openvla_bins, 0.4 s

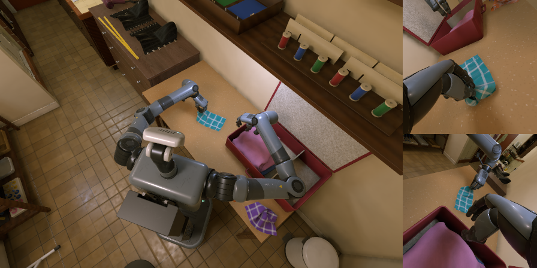R 255 -42 1190, 0 47 88, -74 -60 31, 34, tips 16 21 123, 26 72 125, 6 72 125, -13 40 67. L -5 -167 1388, -6 47 88, -91 -38 14, 0, tips 17 -39 124, 24 -55 123, 6 -50 125, -14 -43 57. Base. Camera 1218, 0 -47 -88

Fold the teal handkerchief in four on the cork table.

128 128 128 128 128 128 91 128 128 128 128 128 128 128 128 128 128 128 128 115 128 139 126 131 126 0 128 128 128 128 128 128 128 128 128 128 128 128 128 128 128
